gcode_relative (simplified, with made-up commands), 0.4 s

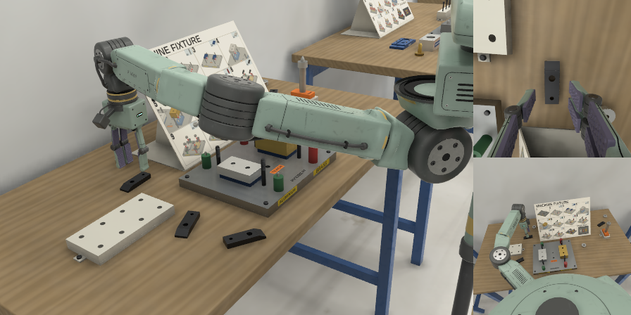R 851 -7 60, 0 0 -100, 98 -22 0, 48. Base. Camera 241 872 581, 33 -83 -45, -94 -35 -6

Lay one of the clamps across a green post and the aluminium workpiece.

G91 G1 X0.5 Y1.0 Z-10.3
